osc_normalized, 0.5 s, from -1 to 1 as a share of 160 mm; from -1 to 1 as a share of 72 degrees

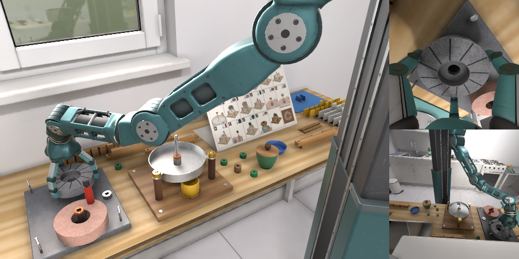R 658 -112 41, 0 0 -100, -80 60 0, 128, tips 0 -73 153, 62 36 153, -62 36 153. Base. Camera 140 552 633, 16 -85 -50, -98 -18 -2

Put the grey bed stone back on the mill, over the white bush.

[0.002, -0.001, 0.160, 0.000, 0.000, 0.000, -0.53, 0.000, 0.000, 0.000, 0.000, 0.000, 0.000, 0.000, 0.000, 0.000, 0.000, 0.000, 0.000]
